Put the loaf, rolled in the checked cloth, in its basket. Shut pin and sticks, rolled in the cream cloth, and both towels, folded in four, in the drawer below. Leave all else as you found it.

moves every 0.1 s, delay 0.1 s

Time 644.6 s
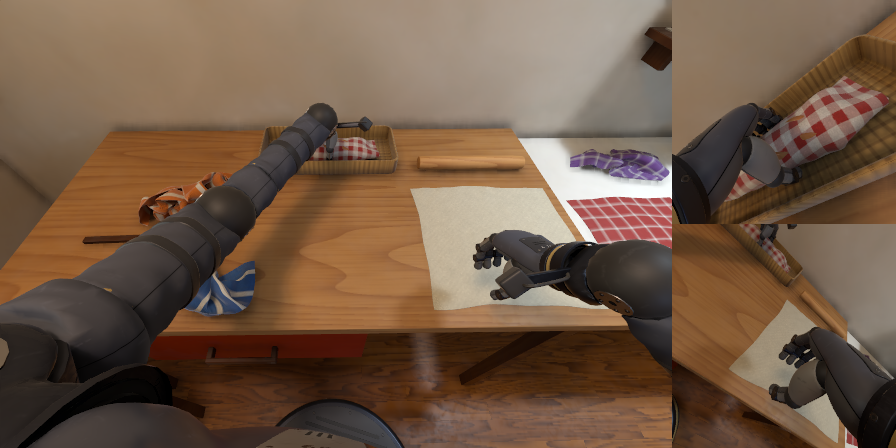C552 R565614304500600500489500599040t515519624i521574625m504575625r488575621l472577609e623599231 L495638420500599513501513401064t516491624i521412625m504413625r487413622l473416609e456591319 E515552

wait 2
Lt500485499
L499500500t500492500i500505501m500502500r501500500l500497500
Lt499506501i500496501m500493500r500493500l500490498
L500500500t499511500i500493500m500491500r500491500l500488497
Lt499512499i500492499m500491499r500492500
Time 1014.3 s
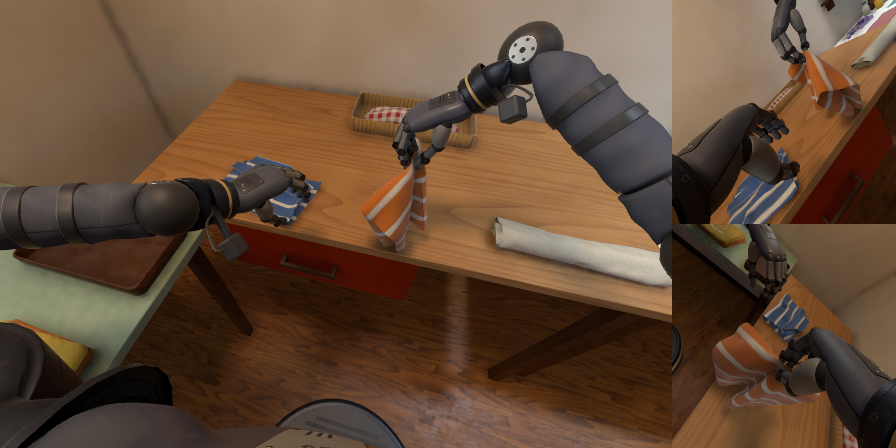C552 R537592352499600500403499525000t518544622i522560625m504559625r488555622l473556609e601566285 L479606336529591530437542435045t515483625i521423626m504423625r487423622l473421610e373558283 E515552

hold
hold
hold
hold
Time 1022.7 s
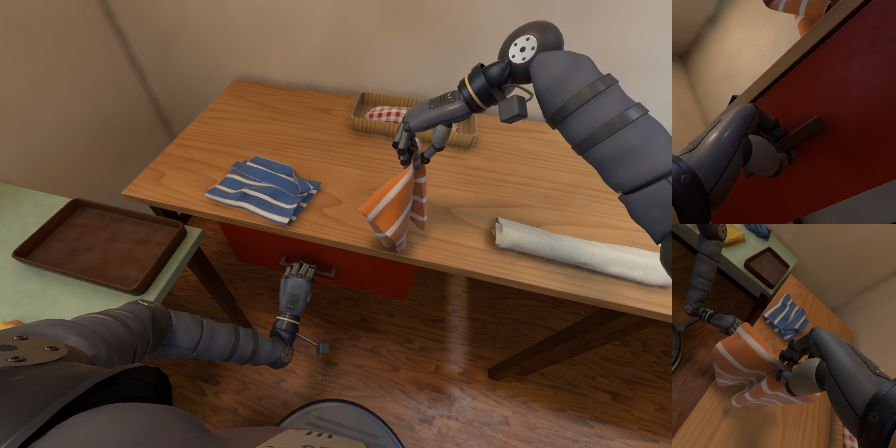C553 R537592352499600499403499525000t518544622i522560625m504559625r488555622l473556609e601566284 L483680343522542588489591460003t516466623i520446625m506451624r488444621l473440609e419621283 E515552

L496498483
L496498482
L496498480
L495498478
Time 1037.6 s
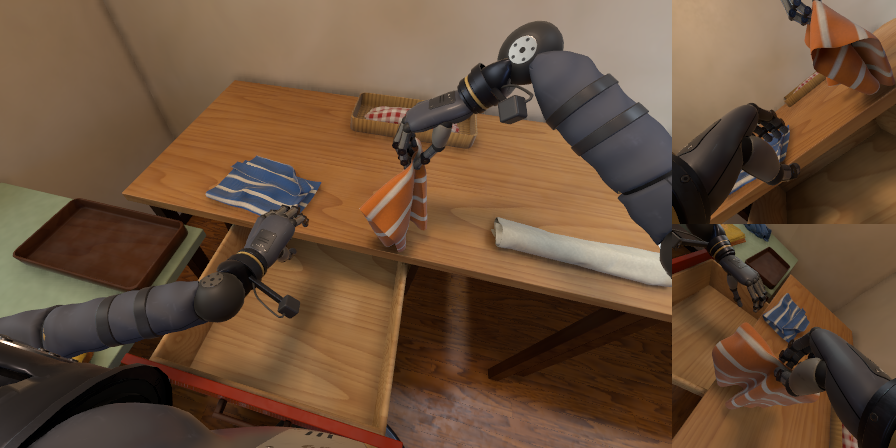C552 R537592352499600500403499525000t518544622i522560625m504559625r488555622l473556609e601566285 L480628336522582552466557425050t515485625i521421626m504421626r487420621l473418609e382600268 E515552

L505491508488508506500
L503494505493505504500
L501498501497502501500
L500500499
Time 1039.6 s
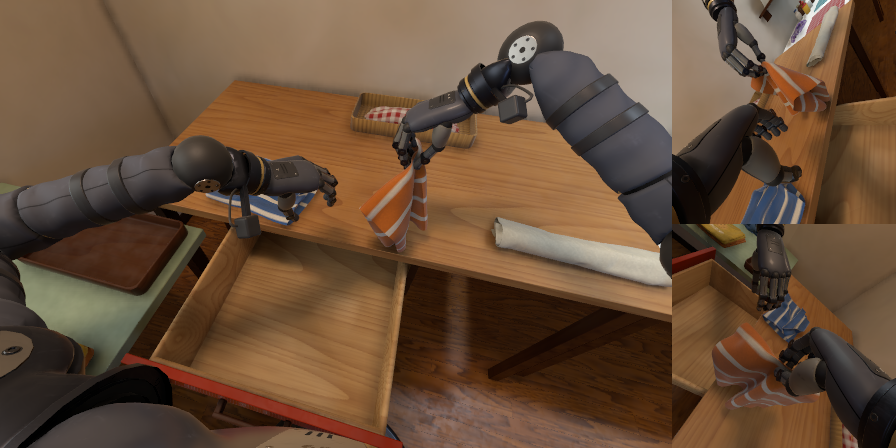C552 R537592352499600500403499525000t518544622i522560625m504559625r488555622l473556609e601566285 L489606337514597522410521463058t515490625i521416626m504416626r488416621l473414609e384577294 E515552

L508490498502516502500
L507491498503515499500
L507492497504515497500
L507493498505515497500t500501500i500499500m500499500r500499500
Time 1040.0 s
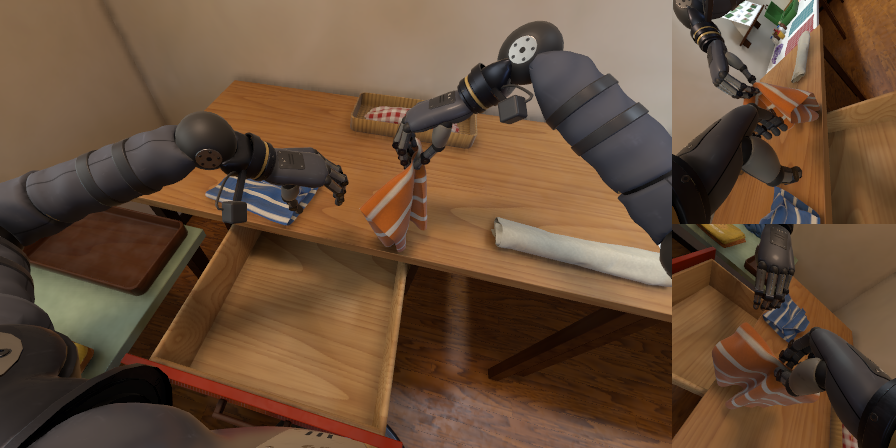C553 R537592352499600500403499525000t518544622i522560625m504559625r488555622l473556609e601566285 L492602336517596522403520485060t515491625i521416626m504416625r488415621l473413609e387575298 E515552

L508493498505515496500
L508494498504515496500l500499500
L508494499504515496500
L509494499504515496500e505503505
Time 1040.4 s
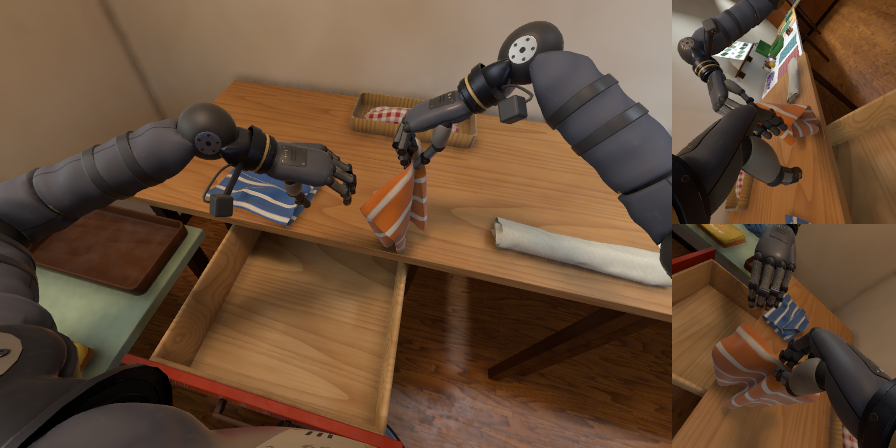C552 R537592352499600500403499525000t518544622i522560625m504559625r488555622l473556609e601566285 L496599336527593523404525509061t515491625i521415626m504415625r488414621l473412609e388576299 E515552

L509495498505516496500e507503506
L509495499505516496500t500501500i500499500m500499500r500499500
L509495499504515496500
L509496499504515496500
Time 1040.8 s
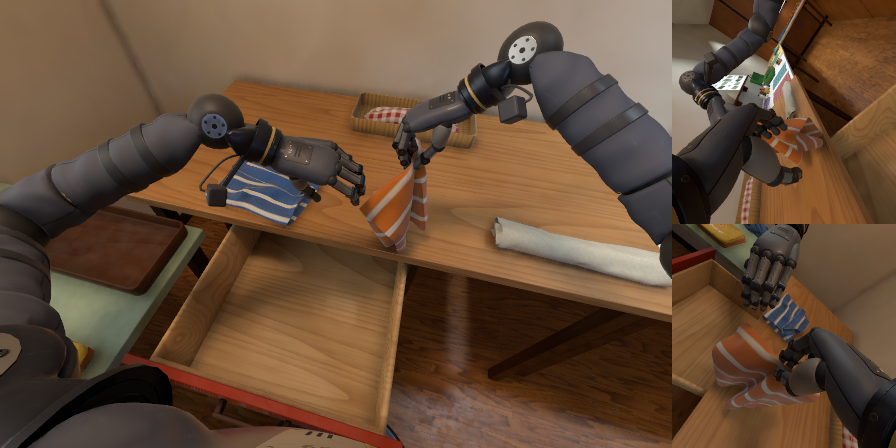C552 R537592352499600500403499525000t518544622i522560625m504559625r488555622l473556609e601566285 L500597335538590522410530532062t515492625i521415626m504415625r488414621l473412609e391578302 E515552

L510497499504515496500
L510497499504515496500m500499500l500499500
L510497499505515496500
L510498500505515496500t500501500i500499500r500499500
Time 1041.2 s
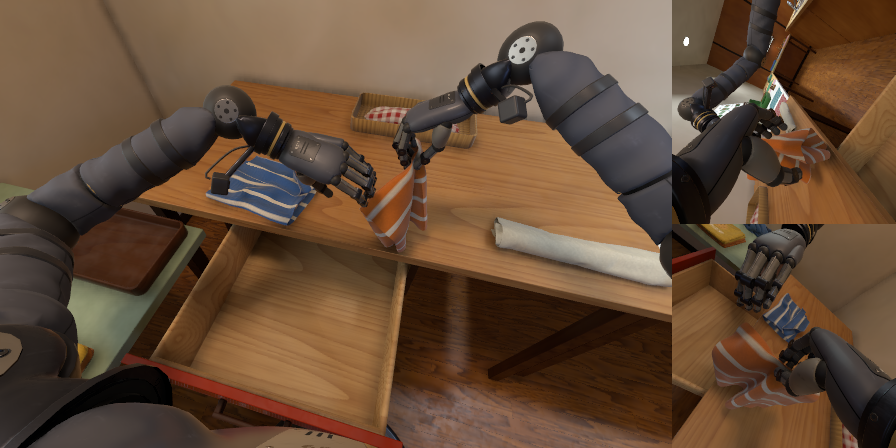C552 R537592352499600500403499525000t518544622i522560625m504559625r488555622l473556609e601566285 L505595335548586518422532553063t515492625i521414626m504414625r488414621l473411609e397582305 E515552

L510499500504515497500
L510499500504513497500
L508499499503510497500
L505499499502507498500
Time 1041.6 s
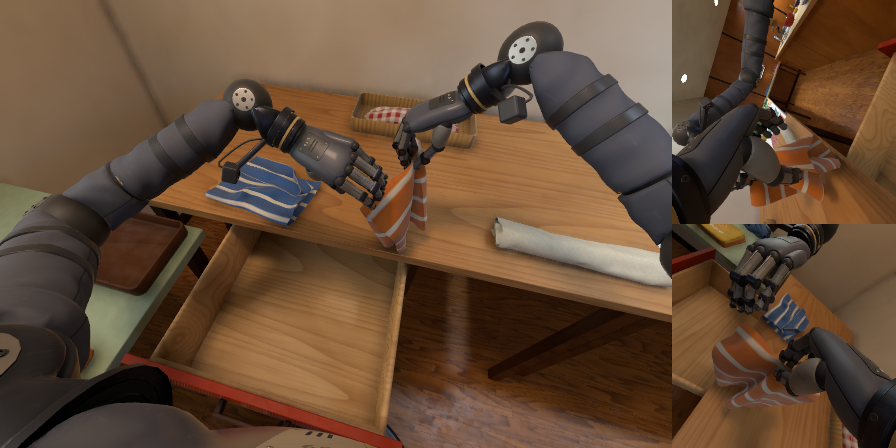C553 R537592352499600500403499525000t518544622i522560625m504559625r488555622l473556609e601566285 L509595334555582513436532570064t515493625i521413626m504413625r488413621l473411609e404585309 E515552

hold
L501500500500501500500
hold
hold
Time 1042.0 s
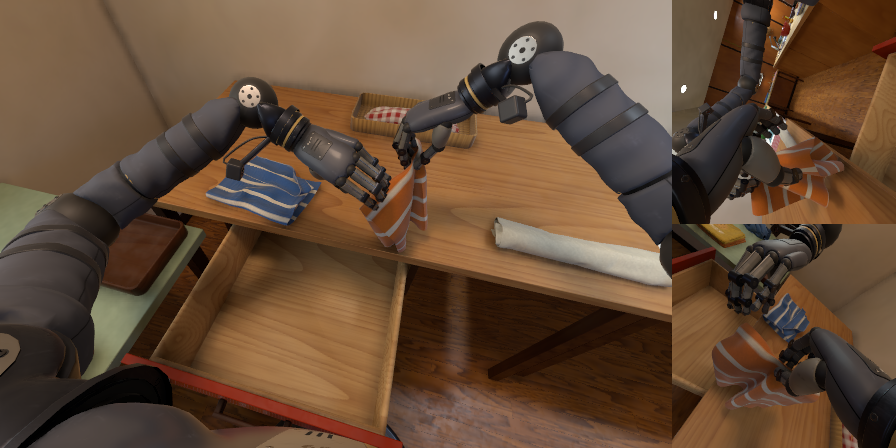C552 R537592352499600500403499525000t518544622i522560625m504559625r488555622l473556609e601566285 L510595334557582511440532573064t515493625i521413626m504413625r488413621l473411609e407586311 E515552

hold
L503500499502499502500t500502500i500498500m500498500r500498500l500499500
L506501498503497504500t500505500i500495500m500495500r500495500l500496498
L510503497505495506500
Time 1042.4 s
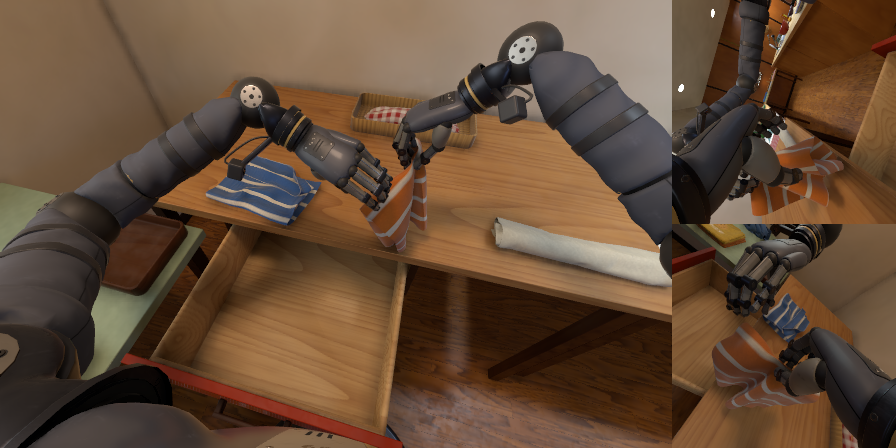C553 R537592352499600500403499525000t518544622i522560625m504559625r488555622l473556609e601566285 L511595334555582513438530573066t515494625i521412626m504412625r488412621l473410609e407586311 E515552

L513505496507494508500t500505500i500495500m500495500r500495500l499495498
L514507496508494510500t500505500i500496500m500495500r500496500l499493498e507488510
L514508498508493510500t500505500i500496500m500495500r500495500l499493497
L513510500506495507500m500497500r500497500
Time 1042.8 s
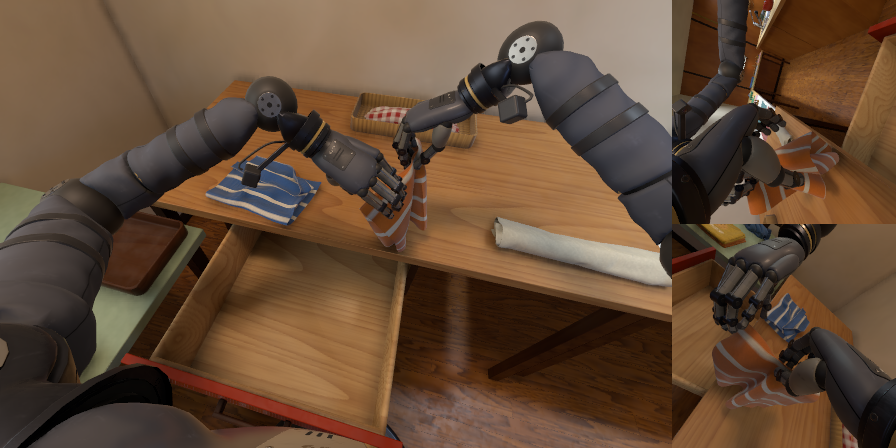C552 R537592352499600500403499525000t518544622i522560625m504559625r488555622l473556609e601566285 L516597333543587526429514569080t515500625i521406626m504406625r488405621l473406607e409582314 E515552

L511512501504497504500
L509515503502498502500l500500501
L508516505l500499500
L507518507
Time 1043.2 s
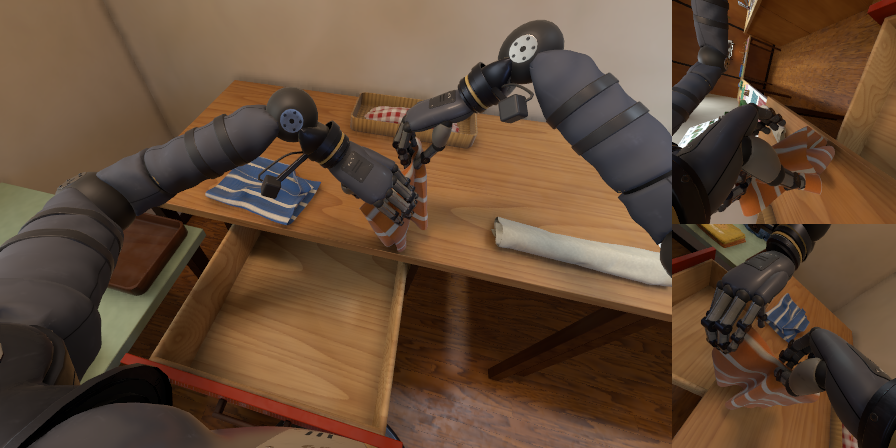C552 R537592352499600500403499525000t518544622i522560625m504559625r488555622l473556609e601566285 L520603335536588532425507566084t515503625i521404626m504404625r488403621l472403606e414581316 E515552

L506519507
L505516506
L503511505
hold
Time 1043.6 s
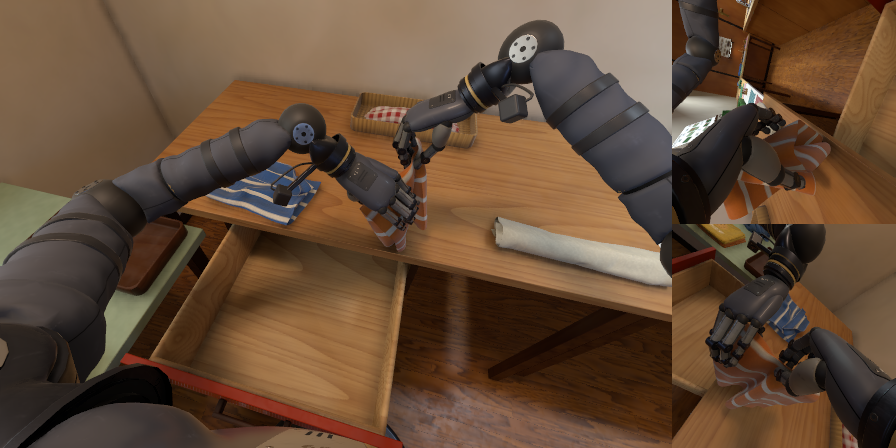C553 R537592352499600500403499525000t518544622i522560625m504559625r488555622l473556609e601566285 L522610337536588532425507566084t515503625i521404626m504404625r488403621l472402606e416585316 E515552

L500502500
hold
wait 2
Lt500497500i500503500m500505500r500506500l500504502
hold
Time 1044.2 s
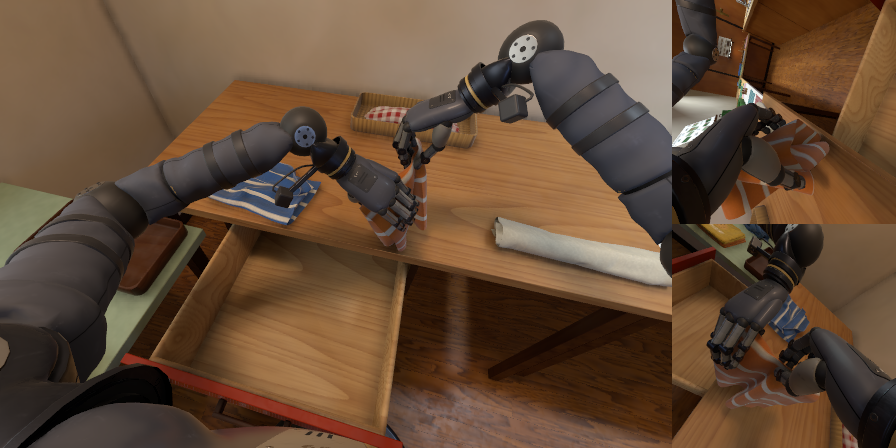C552 R537592352499600500403499525000t518544622i522560625m504559625r488555622l473556609e601566285 L523611338536588532425507566084t515503625i521404626m504404625r488403621l472402606e417585316 E515552

Li500503500m500505500r500505500l500504502
Lt500498500i500503500m500503500r500502500l500503501
Lt500498500
Lt500498500i500503500
Lt500498500
hold
Lt500494500i500502500m500503500r500505500l500505501
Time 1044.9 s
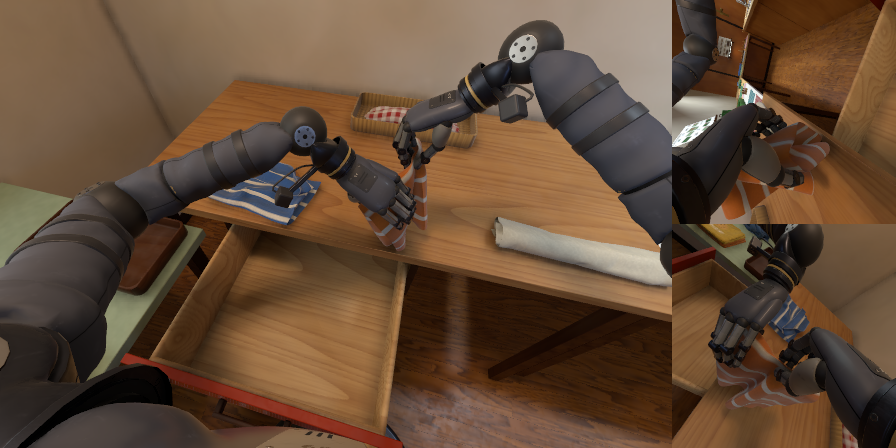C552 R537592352499600500403499525000t518544622i522560625m504559625r488555622l473556609e601566285 L523611338536588532425507566072t515497625i521411626m504410625r488410621l472408608e417585316 E515552

Lt500483500i500508500m500506499
Lt501472498i500514500m500509499r500505500l500504501
Lt501478497i500513499m500509499r500506500l500505500
Lt501482495i500515498m500513499r500512500l500512500
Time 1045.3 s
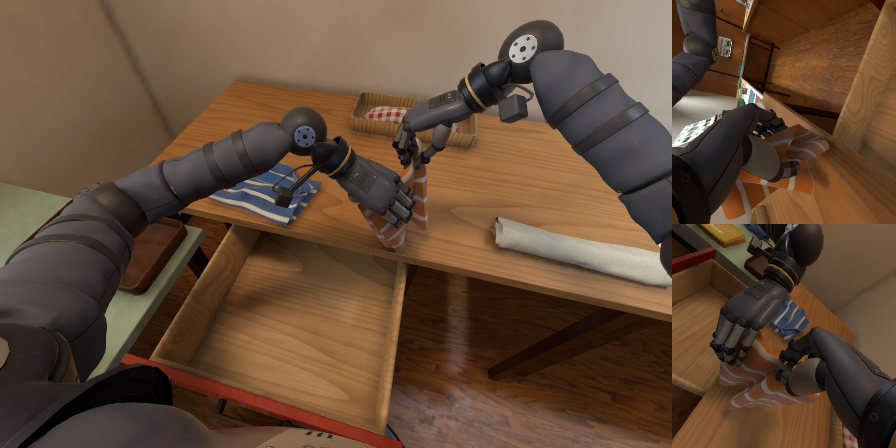C552 R537592352499600500403499525000t518544622i522560625m504559625r488555622l473556609e601566285 L523611338536588532425507566041t516476624i521422626m504418625r488415621l473413609e417585316 E515552

Lt500493497i500511498m500513499r500515500l500515500
Lt499500500i500506499m500509500r500513500l500512500
Lt499505502m500505500r500509500l500508500
Lt500498500i500504500m500505500r500506500l500506500
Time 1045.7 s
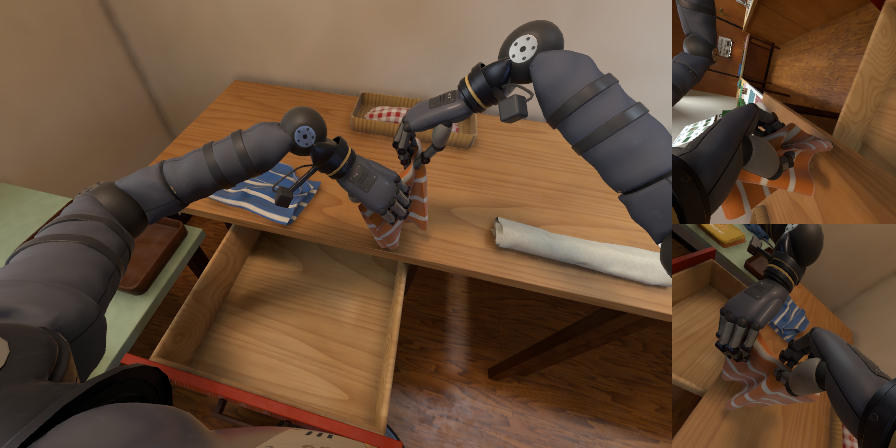C552 R537592352499600500403499525000t518544622i522560625m504559625r488555622l473556609e601566285 L523611338536588532425507566019t516467621i521434624m504431624r488431621l473430609e417585316 E515552

Lt501487496i500509498m500507499r500504500
Lt502481493i500512497m500508498r500504500l500504500
Lt502485495i499510498m500507499r500504500l500504500
Lt501490497i499507499m500506500r500504500l500504500
